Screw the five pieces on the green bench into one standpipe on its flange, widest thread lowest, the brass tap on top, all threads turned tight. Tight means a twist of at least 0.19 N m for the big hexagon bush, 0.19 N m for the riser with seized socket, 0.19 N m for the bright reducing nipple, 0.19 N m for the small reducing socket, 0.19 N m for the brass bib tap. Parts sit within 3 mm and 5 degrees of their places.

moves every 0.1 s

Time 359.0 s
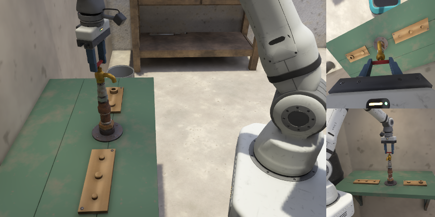C535 R457598442500600500462500407048e534502404

R500500500500561500500
R500500500500562500500
R500500500500562500500
R500500500500561501500
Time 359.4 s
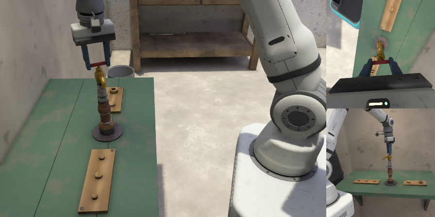C535 R457598442500600500405500468048e534502405

R500500500500561501500
R500500500500561501500
R500500500500561501500
R500500500500561501500
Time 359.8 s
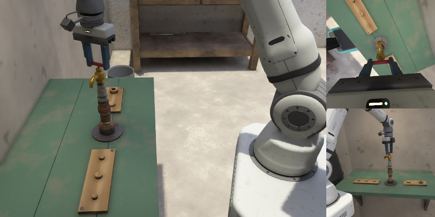C535 R457598442500600500414500550048e534502405

R500500500500561501500
R500500500500561500500
R500500500500562500500
R500500500501559501500
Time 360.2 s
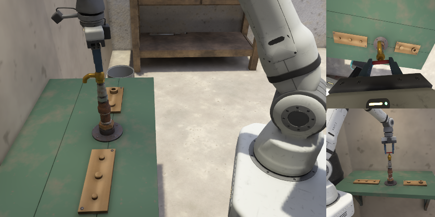C535 R457598442500600499482501598048e534503405

R500500500501548501500
R500500500501534500510
R500500501500519500500
hold
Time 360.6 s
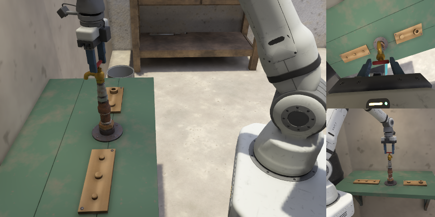C535 R457598442500600499524501597057e534503405

hold
hold
hold
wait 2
R500500499500483500500
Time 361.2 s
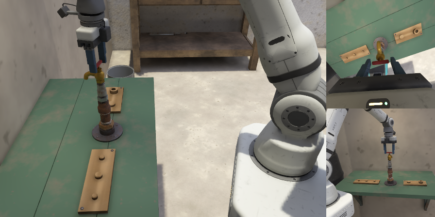C535 R457598442500600500523500597058e534502405

R500500500501465500500
R500500500501450500500
R501499500500444499500
R500500500500440499500
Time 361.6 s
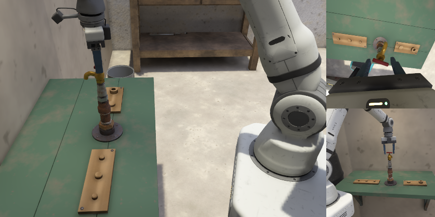C535 R457598442500600500463500593058e534502404

R500500500500439500500
R500500499500439500500
R501499500500439499500
R500500500500439499500
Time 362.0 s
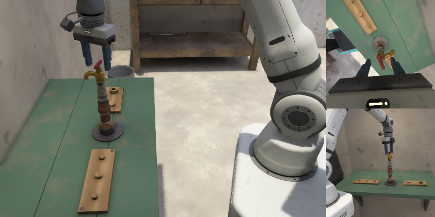C535 R457598442500600500406500533058e534502404

R500500500500439500500
R500500500500439500500
R501499500500439500500
R500500500500439499500
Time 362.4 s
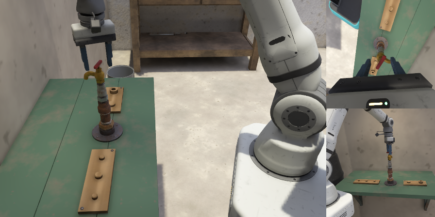C535 R457598442500600500413500450058e534502404

R500500500500440499500
R500500500500440499500
R500500500500439500500
R500500500500439500500
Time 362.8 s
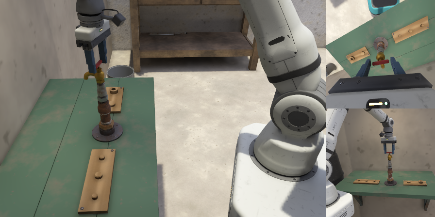C535 R457598442500600500480500402058e534502405

R500499500500439500500
R500499500500439500500
R500500500500439500500
R501500500500439500500
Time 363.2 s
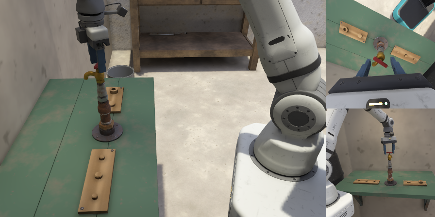C535 R457598442500600500561500421058e534502405

R501500500501441499500
R500500500501452500500
R500500499500466500460
R500500500500482500460
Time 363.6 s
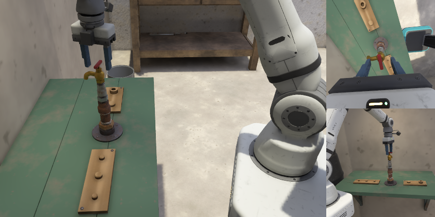C535 R457598442500600500597500477058e534502404

R500499500500494500460
R500499500500499500460
R500500500500500500460
R500500500500500500466
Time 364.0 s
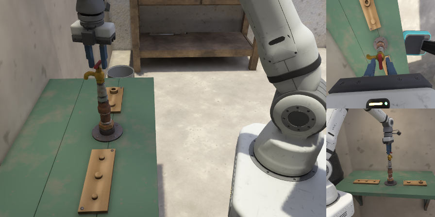C535 R457598442500600500598500483025e534502404

hold
hold
hold
R501500500500517500500
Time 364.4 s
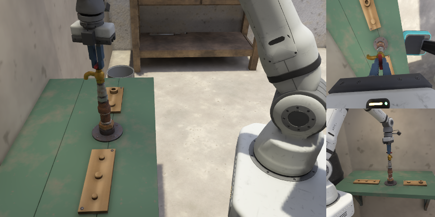C535 R457598442500600500598500482010e534502404

R501500500500536500500
R500500500500550500500
R500500500500556500500
R500500500500560500500
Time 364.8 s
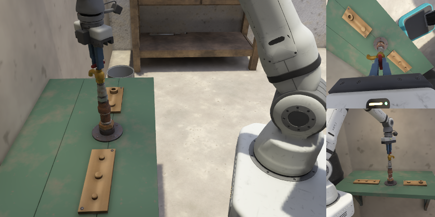C535 R457598442500600500570500429010e534502404

R501500500500561501500
R501500500500561501500
R500500500500561500500
R500500500500561500500
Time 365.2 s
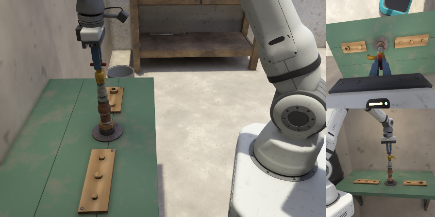C535 R457598442500600500492500400010e534503404

R501500500500561501500
R501500500500561501500
R500500500500561501500
R500500499500561500500
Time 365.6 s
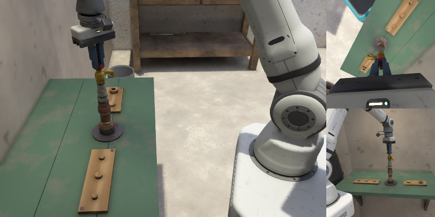C535 R457598442500600500420500440010e534503405

R500500499500561501500
R500500500500561501500
R500500500500561501500
R500500500500561500500
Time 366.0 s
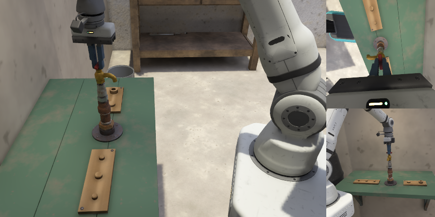C535 R457598442500600500402500521010e534503405

R500500499500561500500
R500500499500561500500
R500500499500561501500
R500500500500561501500
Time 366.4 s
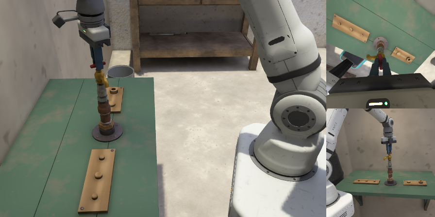C535 R457598442500600500452500588010e534503405

R500500500500559500500
R500500500500548500500
R500500500500534500540
R500499500500518500540
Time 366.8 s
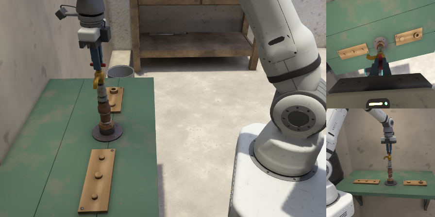C535 R457598442500600500517500599010e534503405

R500499500500507500540
R500500500500501500540
hold
hold
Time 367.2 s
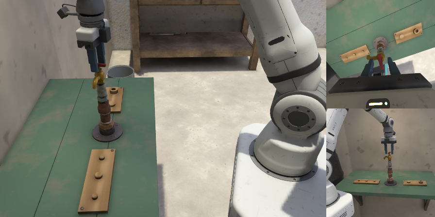C535 R457598442500600500523500597045e534503405

hold
hold
hold
R500499500501483500500
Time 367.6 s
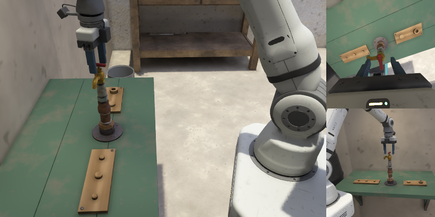C535 R457598442500600500523500597058e534503405

R500499500501465500500
R501500500500450500500
R501500500500443500500
R500500500500440500500
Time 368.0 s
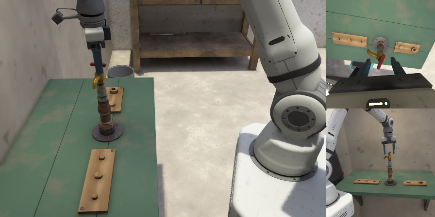C535 R457598442500600500462500593058e534502404

R500499500500439500500
R500500500500439499500
R500500500500439499500
R500500500500439499500
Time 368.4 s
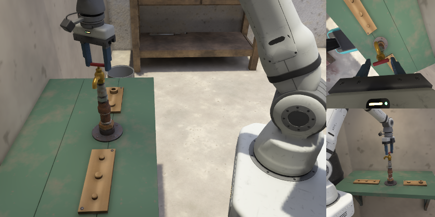C535 R457598442500600500405500532058e534502404

R500500500500439500500
R500500500500440500500
R500500500500440500500
R500499500500439499500
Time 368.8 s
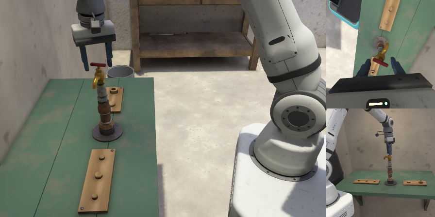C535 R457598442500600500413500451058e534502404

R500500500500439499500
R500500500500439500500
R501500500500439500500
R501499500501439500500
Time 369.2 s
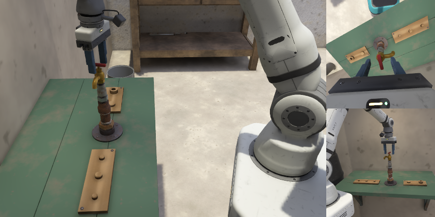C535 R457598442500600500481500402058e534502405

R500500500501439500500
R500500499500439499500
R500500500500439499500
R500499500500439500500
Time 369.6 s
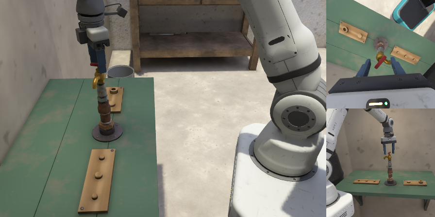C535 R457598442500600500561500421058e534502404

R500500500500441500500
R500500500500452500500
R500500500500466500477
R500499500500482500500
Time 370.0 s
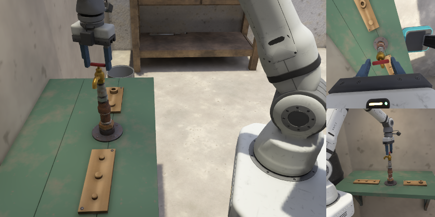C535 R457598442500600500597500477058e534502405

R501499500
hold
hold
hold
hold
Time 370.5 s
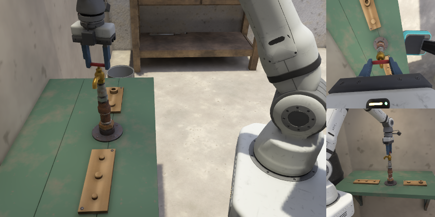C535 R457598442500600500598500483048e534502405

R500500500500516500500
R500500500500533500500
R500500500500547500500
R500500500500552500500
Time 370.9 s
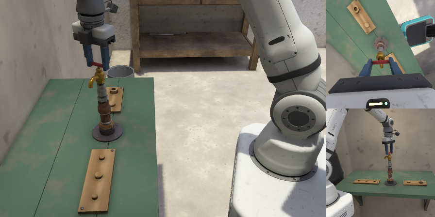C535 R457598442500600500585500447048e534502405

R500500500500555500500
R501500500500556500500
R501500500500557500500
R501500500500557500500
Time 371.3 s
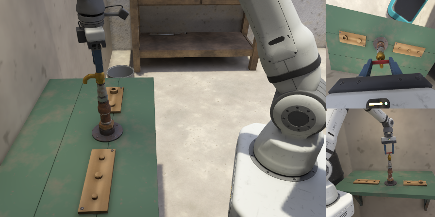C535 R457598442500600500523500403048e534502405

R500500500500556500500
R500500500500556500500
R500500500500556500500
R501500500500557501500
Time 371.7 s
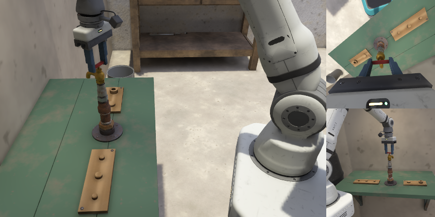C535 R457598442500600500447500415048e534503405

R501500500500557501500
R500500500500556501500
R500500499500556500500
R500500499500556500500
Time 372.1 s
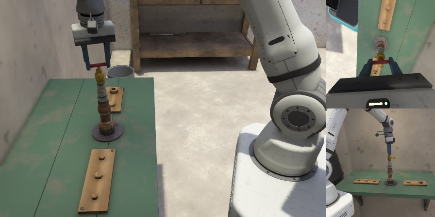C535 R457598442500600500402500478048e534503405

R500500500500557501500
R500500500500557501500
R500500500500556501500
R500500500500555501500
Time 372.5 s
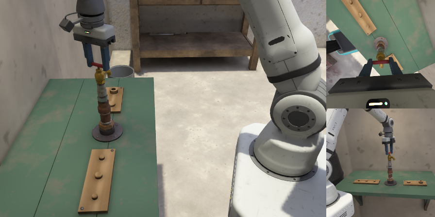C535 R457598442500600500416500554048e534503405

R500500500500553501500
R500500500500548501500
R500500500500541500500
R500500500501533500500
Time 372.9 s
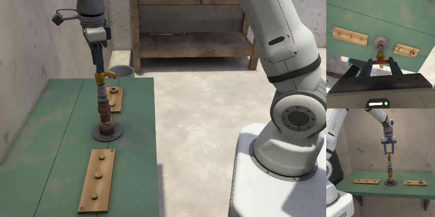C535 R457598442500600500468500595048e534503405

R500500500501525500500
R500500500501518501500
hold
R500500500500504500500
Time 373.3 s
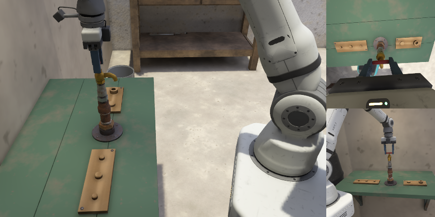C535 R457599442500600500493500600048e534502405

hold
hold
R500500500501501500512
hold
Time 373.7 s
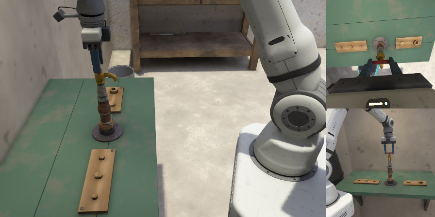C535 R457599442500600500494500600048e534503405

R500500500
hold
R500499500
R500493500
